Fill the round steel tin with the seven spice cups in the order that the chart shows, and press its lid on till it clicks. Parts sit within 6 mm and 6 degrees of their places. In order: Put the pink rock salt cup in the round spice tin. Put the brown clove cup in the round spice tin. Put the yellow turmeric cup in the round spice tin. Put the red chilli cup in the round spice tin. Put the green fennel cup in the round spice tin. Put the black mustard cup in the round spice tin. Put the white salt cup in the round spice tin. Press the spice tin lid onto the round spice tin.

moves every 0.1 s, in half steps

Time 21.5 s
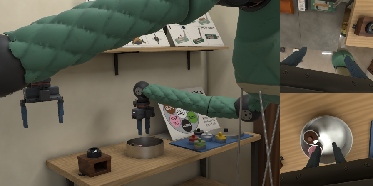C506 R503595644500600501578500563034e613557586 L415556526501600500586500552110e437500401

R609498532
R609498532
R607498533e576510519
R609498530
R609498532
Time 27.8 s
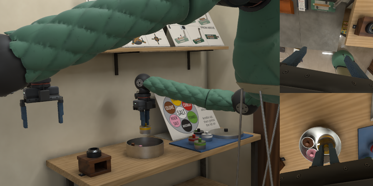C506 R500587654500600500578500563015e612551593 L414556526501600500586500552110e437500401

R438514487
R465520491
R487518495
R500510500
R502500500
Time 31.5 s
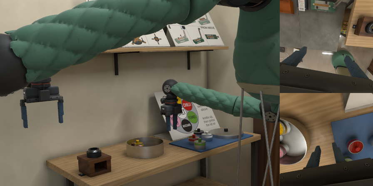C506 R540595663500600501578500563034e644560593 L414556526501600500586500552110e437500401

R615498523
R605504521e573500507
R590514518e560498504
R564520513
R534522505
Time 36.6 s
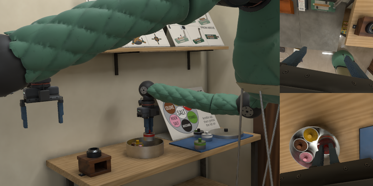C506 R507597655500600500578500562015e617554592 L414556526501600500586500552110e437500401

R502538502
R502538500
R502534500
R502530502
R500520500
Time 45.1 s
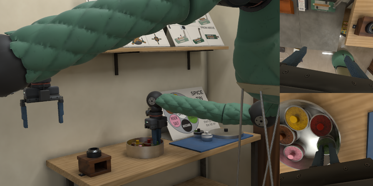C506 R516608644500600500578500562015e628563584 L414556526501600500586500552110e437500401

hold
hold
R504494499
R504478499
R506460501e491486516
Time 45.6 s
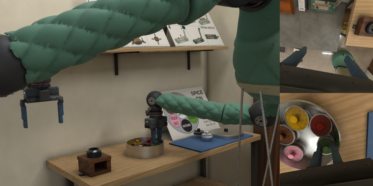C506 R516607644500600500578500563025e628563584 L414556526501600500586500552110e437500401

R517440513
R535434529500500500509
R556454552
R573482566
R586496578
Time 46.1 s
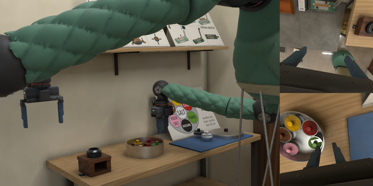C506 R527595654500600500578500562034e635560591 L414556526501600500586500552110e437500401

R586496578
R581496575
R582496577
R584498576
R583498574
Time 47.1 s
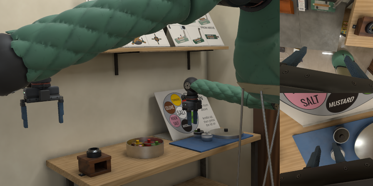C506 R570596695500600500578500563034e660551605 L414556526501600500586500552110e437500401

R556516552
R535522531
R519522514
hold
R504502499
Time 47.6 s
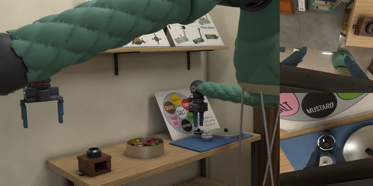C506 R578601702500600500578500563034e662549607 L414556526501600500586500552110e437500401

R504498499
hold
hold
hold
R502508500
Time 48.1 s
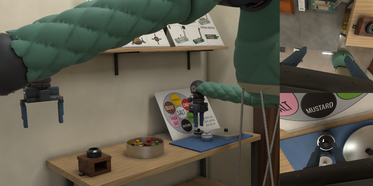C506 R578601702500600500578500562034e662549607 L414556526501600500586500552110e437500401

R500518500
R500522500
R502518500
R502514500
R502508500
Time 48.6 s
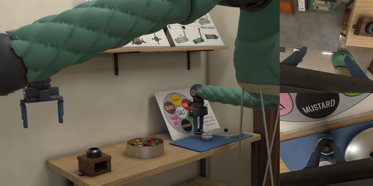C506 R578607703500600500578500562034e661550606 L414556526501600500586500552110e437500401

hold
hold
R504498499500500500466
hold
hold
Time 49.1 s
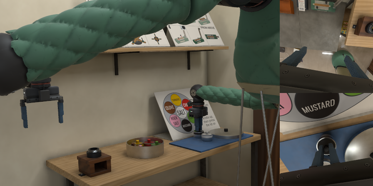C506 R578607703500600500578500562015e661550606 L414556526501600500586500552110e437500401

hold
R502496498
hold
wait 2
R502480500
R502458500
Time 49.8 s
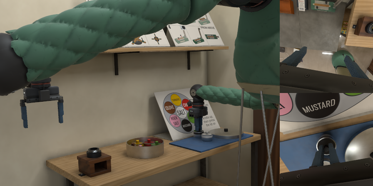C506 R578606702500600500578500562015e661550606 L414556526501600500586500552110e437500401

R502428498
R496414491e498478521
R475418470
R454440446
R436466428
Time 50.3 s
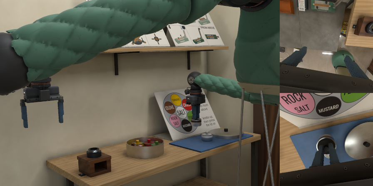C506 R572587697500600500578500562015e662548608 L415556526500600500586500552110e437500401

R430486423
R427498417
R428498419
R430498421
R430496419
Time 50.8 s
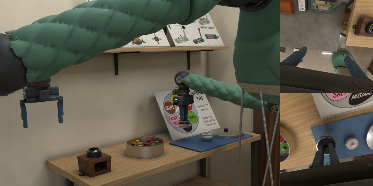C506 R553586676501600500578499562015e653555601 L414556526501600500586500552110e437500401

R427498417
R427498417
R428498419
R428496419
R430496419
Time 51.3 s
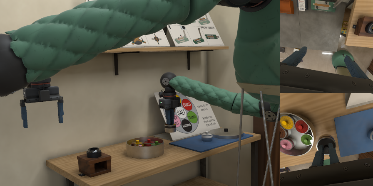C506 R532586654500600500578499562015e640560593 L414556526501600500586500552110e437500401

R430496421
R430498421
R433502424
R443508434
R457516450
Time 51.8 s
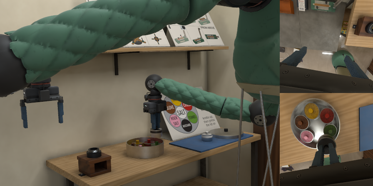C506 R514587635501600500578499562015e627563585 L414556526501600500586500552110e437500401

R475520470
R491520488500500502500
R501510496
hold
hold
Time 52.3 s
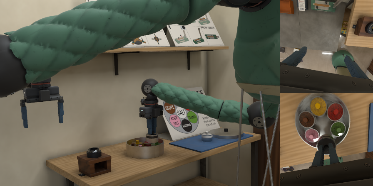C506 R510591631500600500578500562015e625564582 L414556526501600500586500552110e437500401

hold
R502508500
R502520500
R503530497
R505534497
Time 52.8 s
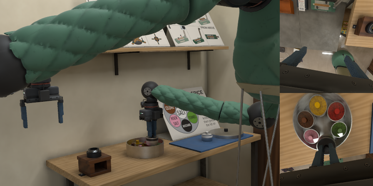C506 R510595631500600500578500563015e625564581 L414556526501600500586500552110e437500401

R505536497
R504536499
R504534499
R503530497
R503522497
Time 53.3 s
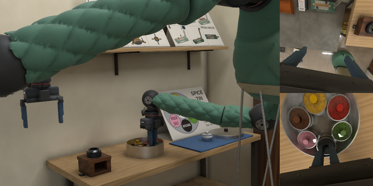C506 R511606630500600500578500562015e626566579 L414556526501600500586500552110e437500401

R502514500
R502504500
hold
hold
R504498499500500500510
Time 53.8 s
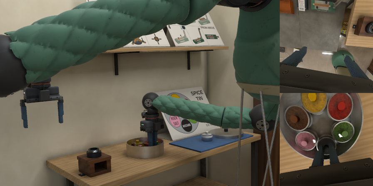C506 R511608630500600500578500562015e626566578 L414556526501600500586500552110e437500401

hold
hold
hold
R502488500
R502470500e486486513
R509450504e492484520
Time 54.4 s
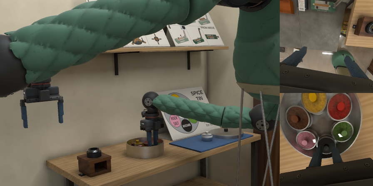C506 R511606630500600500578500562025e626566579 L414556526501600500586500552110e437500401

R524434515
R547442529498500500509
R569468547
R584490560
R589498563
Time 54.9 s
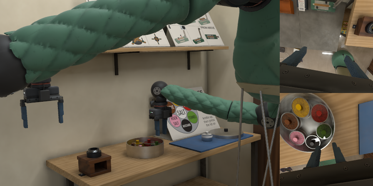C506 R524595639500600500578500563034e636565585 L414556526501600500586500552110e437500401

R593498564
R588498559
R589496561
R589498563
R589498563
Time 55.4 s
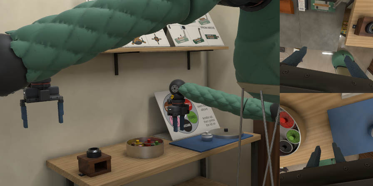C506 R547595656500600500578501563034e653563590 L414556526501600500586500552110e437500401

R591498563
R591498561
R591498563
R589498563
R587498561
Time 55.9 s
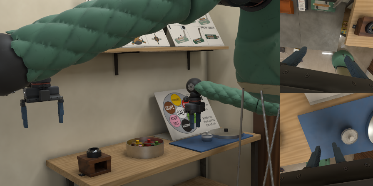C506 R571596673500600499578501563034e669559595 L414556526501600500586500552110e437500401

R581504554
R569514545
R550520532
R526522517
R511516504502500500500
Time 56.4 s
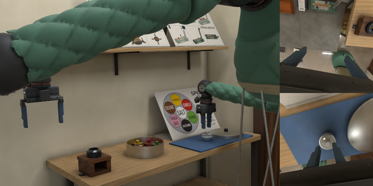C506 R585599683500600499578501563034e677557596 L414556526501600500586500552110e437500401

R504508499
hold
hold
hold
R504508499
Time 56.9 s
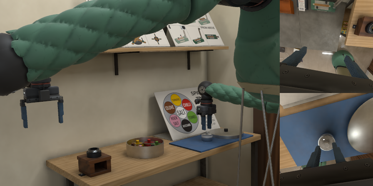C506 R586601683500600500578500563034e678557596 L414556526501600500586500552110e437500401

R504518499
R504524499
R502520500
R502514500
R502506500
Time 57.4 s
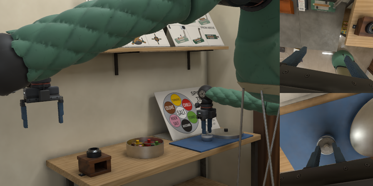C506 R586607683500600500578500562034e677558595 L414556526501600500586500552110e437500401

R504502499
hold
R502498500500500500466
hold
hold
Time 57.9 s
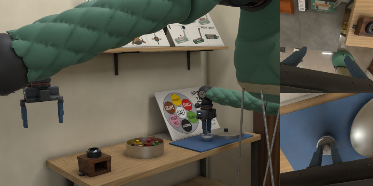C506 R586607683500600500578500563015e677558595 L414556526501600500586500552110e437500401

hold
hold
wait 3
R504480499
R504460499
R502434500
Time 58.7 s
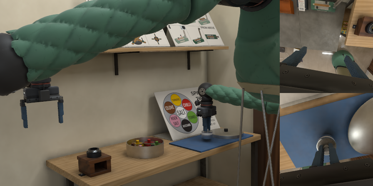C506 R586602683500600500578500563015e678558596 L414556526501600500586500552110e437500401

R495418495
R470418484
R442434469
R420460460
R412484453
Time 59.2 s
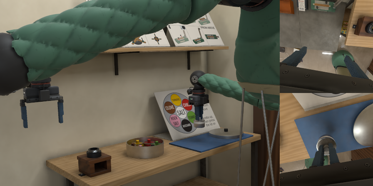C506 R572586677500600500578500563015e671556599 L414556526501600500586500552110e437500401

R408496452
R406496450
R410498452e422500500
R410498454
R408496454
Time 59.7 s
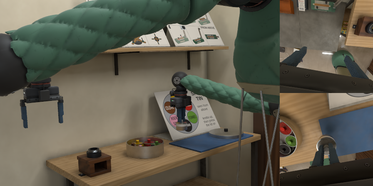C506 R547586665500600500578500562015e653558597 L414556526501600500586500552110e437500401

R406496450
R408496452
R408496450
R410496452
R410496452
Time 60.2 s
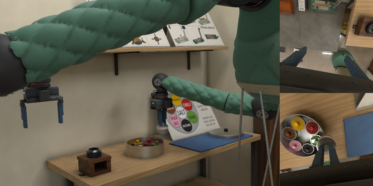C506 R522586652500600500578500563015e633558594 L414556526501600500586500552110e437500401

R410496454
R415502455
R429510462
R445514471
R470518482
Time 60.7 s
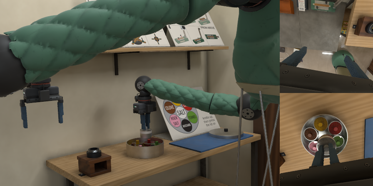C506 R502589643500600500578500563015e616556589 L414556526501600500586500552110e437500401

R490518492
R502510498
hold
hold
hold
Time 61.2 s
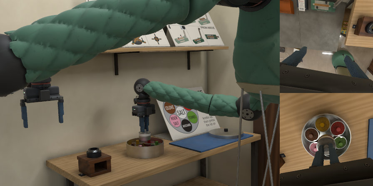C506 R501591642500600500578500563015e615556588 L414556526501600500586500552110e437500401

R500506498
R500520500
R502530500
R504534499
R504536499
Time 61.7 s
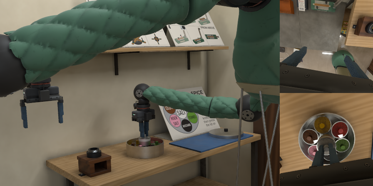C506 R501599642500600500578500562015e615557587 L414556526501600500586500552110e437500401

R504536499
R504534499
R502532500
R502520500
R504512499
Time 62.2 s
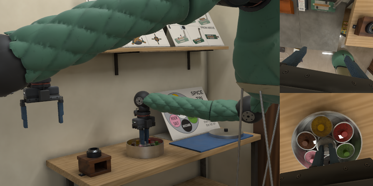C506 R501607642500600500578500563015e615558585 L414556526501600500586500552110e437500401

R504504499
hold
hold
R504498499500500500510
hold
hold
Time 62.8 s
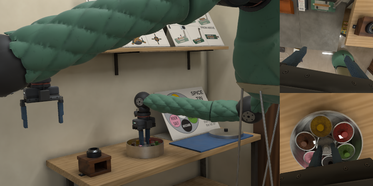C506 R501608642500600500578500563025e615558585 L414556526501600500586500552110e437500401

hold
R502486498
R502468498
R516450507
R539442522e516488527
R565450537500500500515e538492533
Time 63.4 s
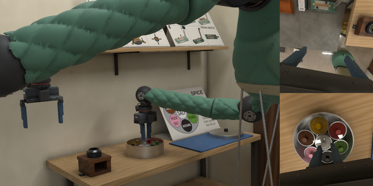C506 R505599644500600500578500562025e618558588 L414556526501600500586499552110e437500401

R584476550e549496528
R598492557e559498526
R600498557
R600498558
R598498557
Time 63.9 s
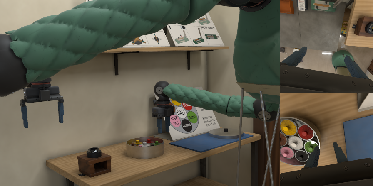C506 R529597658500600500578500563040e637559594 L415556526501600500586500552110e437500401

R600498558
R600498557
R602496558
R600496557
R598498557
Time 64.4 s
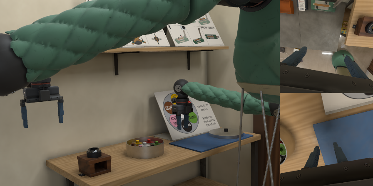C506 R555596674500600500578500563040e656557598 L414556526501600500586500552110e437500401

R600498558
R600498557
R600498558
R603498560
R600496558
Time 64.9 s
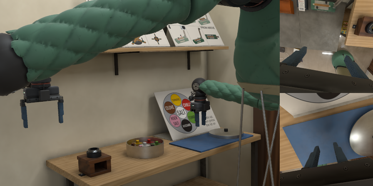C506 R581597689500600500578500563040e672554601 L414556526501600500586500552110e437500401

R600498557
R602498558
R600500557
R600502558
R591510552
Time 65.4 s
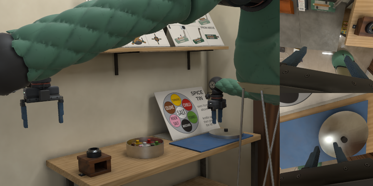C506 R607597705500600500578500563040e686548604 L414556526501600500586500552110e437500401

R574522542
R551530528
R527530513
R509522502
R504510499
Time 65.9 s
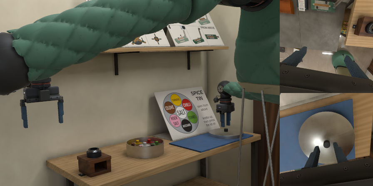C506 R619604711500600500578500563040e689546605 L414556526501600500586500552110e437500401

hold
hold
hold
R502510500
R503520497
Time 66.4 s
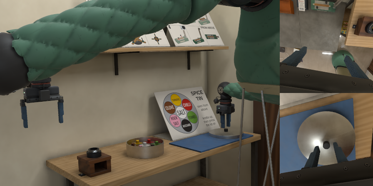C506 R619605711500600500578500563040e689547605 L414556526501600500586500552110e437500401

R503524497
R504522499
R502516500
R502508498
hold
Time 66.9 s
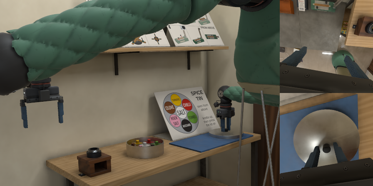C506 R619611711500600500578500563040e687548604 L414556526501600500586500552110e437500401

R504500499
R502498500500500502460
R502498500
hold
hold
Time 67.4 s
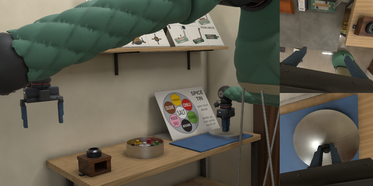C506 R619611711500600500578500563021e688548604 L414556526501600500586500552110e437500401

hold
hold
R504480499
R504458499
R502428500
R494410493
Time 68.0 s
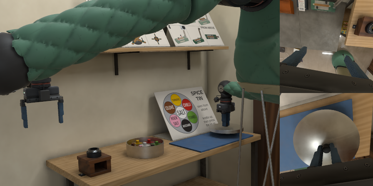C506 R619601711500600501578500563021e690547605 L414556526501600500586500552110e437500401

R469418478
R439444462e470498513
R415474448
R411488445
R406498440
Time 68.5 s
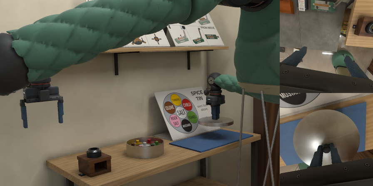C506 R600591700500600501578500563021e685548605 L414556526501600500586500552110e437500401

R406498440
R408496442
R408496442
R408498444
R406496442
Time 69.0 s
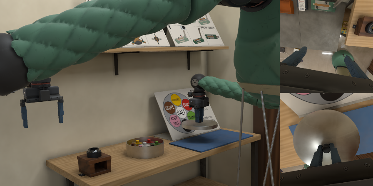C506 R574591685500600501578500562021e671553602 L414556526501600500586500552110e437500401

R408496444
R408496444
R408498442498500500500
R410496441
R408496442
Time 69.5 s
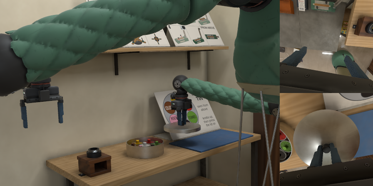C506 R548591670500600500578500562021e653557599 L414556526501600500586500552110e437500401

R408496442
R408496444
R408496442
R408496442
R410496443
